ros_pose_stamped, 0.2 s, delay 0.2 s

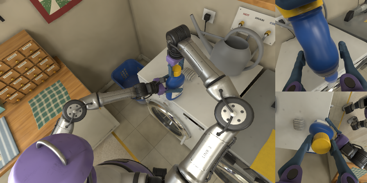R 563 -319 1118, 1 0 -100, -64 76 0, 47. L 564 -318 1003, 37 -86 -34, -92 -40 0, 98. Camera 108 -258 1746, 48 17 -86, 3 -98 -18
right_pose: {position: {x: 0.5635, y: -0.3194, z: 1.1183}, orientation: {x: -0.343, y: 0.939, z: 0.001, w: 0.003}}
right_gripper: {position: 0.0470}
left_pose: {position: {x: 0.5636, y: -0.3181, z: 1.0030}, orientation: {x: 0.685, y: -0.450, z: 0.478, w: 0.316}}
left_gripper: {position: 0.0977}

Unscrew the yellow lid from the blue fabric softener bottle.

right_pose: {position: {x: 0.5597, y: -0.3230, z: 1.1209}, orientation: {x: -0.343, y: 0.939, z: 0.001, w: 0.004}}
right_gripper: {position: 0.0376}
left_pose: {position: {x: 0.5435, y: -0.2739, z: 1.0192}, orientation: {x: 0.684, y: -0.447, z: 0.480, w: 0.319}}
